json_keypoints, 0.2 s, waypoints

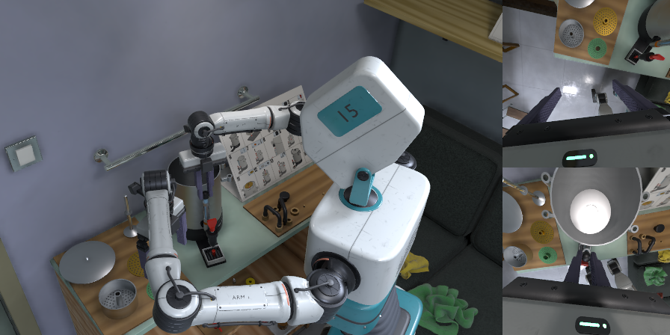R 555 -51 245, 0 -1 -100, -61 -79 1, 20. L 478 240 291, 0 0 -100, 0 -100 0, 128. Base. Camera -160 923 1384, 37 -66 -65, -86 -51 1
{"right": {"points": [555.9, -50.6, 365.4, 567.8, -35.2, 245.3, 543.2, -67.2, 245.5]}, "left": {"points": [477.9, 240.2, 410.9, 478.0, 166.1, 291.0, 477.9, 314.1, 290.9]}, "base": [0.0, 0.0, 0.000]}

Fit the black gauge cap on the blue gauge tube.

{"right": {"points": [556.5, -51.4, 358.4, 565.1, -40.2, 238.3, 547.0, -63.8, 238.5]}, "left": {"points": [478.0, 240.1, 411.0, 478.1, 166.0, 291.0, 478.0, 314.0, 290.9]}}
